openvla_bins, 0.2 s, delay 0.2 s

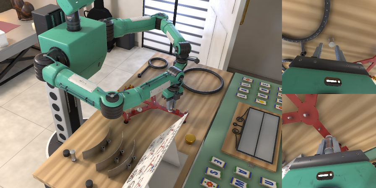R 165 69 1420, -3 79 61, 83 -32 46, 24. L 239 -100 1617, -3 79 62, -47 53 -70, 44. Base. Camera 1006, 3 -78 -62

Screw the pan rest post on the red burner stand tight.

128 128 128 125 195 179 33 128 128 128 128 128 128 101 128 128 128
